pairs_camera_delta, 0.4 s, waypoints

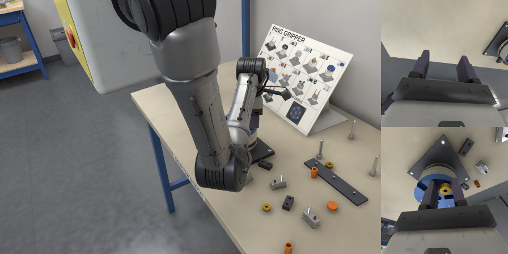R 191 -19 968, 12 81 57, -2 58 -82, 32. L 15 -273 1195, 12 81 58, 41 49 -77, 60. Base. Camera 698, -11 -81 -58

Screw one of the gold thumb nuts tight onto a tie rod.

R: position x=+1 y=+0 z=-1 rotation rx=-5.7 ry=-41.2 rz=-28.7 | L: position x=+1 y=+0 z=+0 rotation rx=+0.0 ry=+0.1 rz=+0.0 | base forward=+0 left=+0 turn_left=+0.0
